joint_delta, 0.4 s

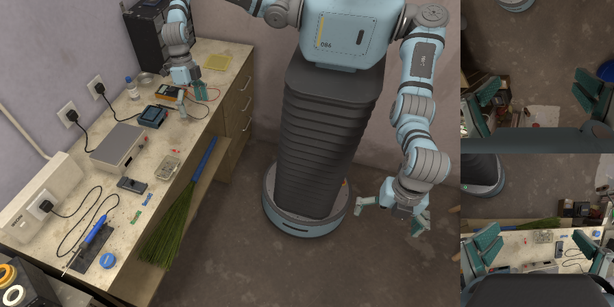R joints -13 111 108 -64 54 100, 376 -394 259, 25 21 -94, 96 1 26, 120. L joints 68 0 46 0 -114 0, 552 212 202, 0 0 -100, 0 100 0, 120. Torso joints 359. Camera 988 16 902, -57 -28 -77, -36 93 -6

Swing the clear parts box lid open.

R322419381726252387500 L500500501500498500500
